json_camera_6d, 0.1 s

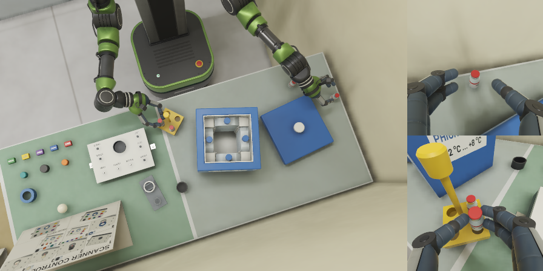R -184 -63 1294, 65 56 51, -59 80 -13, 17, tips 0 -17 145, 12 16 146, -12 18 146. L 531 -181 1304, 84 10 53, -3 99 -15, 50, tips 0 34 145, 12 -33 147, -12 -33 147. Base. Camera 1350, 1 -15 -99
{"right": {"position": [-0.184, -0.063, 1.294], "rotation": [0.477, 0.213, -0.853, -0.587, 0.800, -0.128], "gripper": 0.017, "thumb": [0.000, -0.017, 0.145], "index": [0.012, 0.016, 0.146], "middle": [-0.012, 0.018, 0.146]}, "left": {"position": [0.531, -0.181, 1.304], "rotation": [0.544, -0.112, -0.831, -0.026, 0.988, -0.150], "gripper": 0.050, "thumb": [0.000, 0.034, 0.145], "index": [0.012, -0.033, 0.147], "middle": [-0.012, -0.033, 0.147]}, "base": [0.000, 0.000, 0.000]}

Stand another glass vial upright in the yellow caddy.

{"right": {"position": [-0.184, -0.062, 1.300], "rotation": [0.495, 0.239, -0.835, -0.587, 0.801, -0.119], "gripper": 0.002, "thumb": [0.000, -0.011, 0.142], "index": [0.012, 0.011, 0.145], "middle": [-0.012, 0.011, 0.144]}, "left": {"position": [0.531, -0.181, 1.303], "rotation": [0.545, -0.112, -0.831, -0.026, 0.988, -0.151], "gripper": 0.050, "thumb": [0.000, 0.034, 0.146], "index": [0.012, -0.034, 0.147], "middle": [-0.012, -0.033, 0.146]}, "base": [0.000, 0.000, 0.000]}
